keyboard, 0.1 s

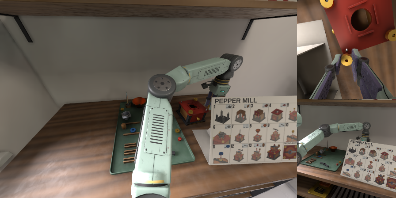R 366 362 462, 1 100 0, 12 0 99, 23. Base. Camera 494, 0 57 82, 100 0 0

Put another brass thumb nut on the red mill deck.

> a2 r1 x5
